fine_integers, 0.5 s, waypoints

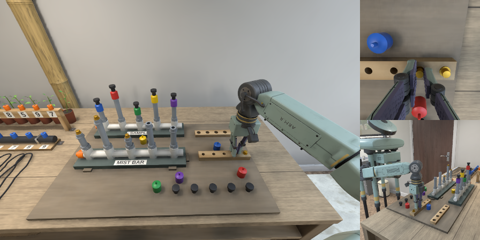R 652 -219 55, 0 0 -100, 3 -100 0, 11. Base. Head 0 35. Camera 244 0 489, 82 0 -58, 0 -100 0
65241,-21901,5505,31404,429,67,1091,0,0,0,25,6180

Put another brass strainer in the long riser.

65245,-21895,6453,31408,441,83,831,-8,1,0,45,6162
